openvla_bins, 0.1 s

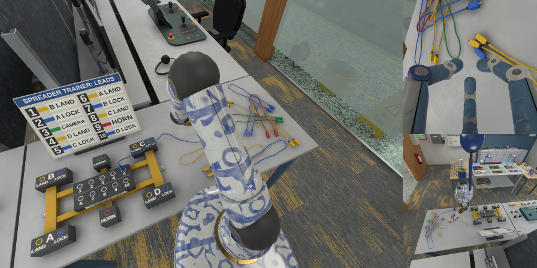R 72 -47 865, 59 9 80, -59 73 35, 23, tips 0 -19 147, 17 10 146, -17 10 146. Base. Camera 1584, 0 -58 -81

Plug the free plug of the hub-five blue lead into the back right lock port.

129 135 139 128 128 128 41 128 128 128 128 128 128 128 128 128 128 128 128
